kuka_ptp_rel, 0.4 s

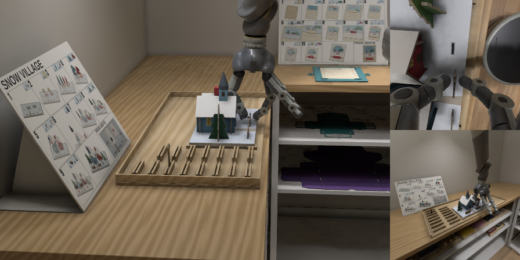R joints -30 47 -48 125 -102 -42 -54, 494 -88 54, 6 0 -100, -100 5 -6, 13, tips 0 -19 176, 30 123 159, 0 17 178, -30 124 157. Torso joints 799. Base. Camera 524 1552 531, 7 -95 -31, -100 -7 -2

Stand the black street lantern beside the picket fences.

PTP_REL {A1 -6.32, A2 -5.13, A3 -8.19, A4 0.39, A5 -7.27, A6 -5.66, A7 8.82}
GRIP(12.9)
SET_torso({t1 -0.9})
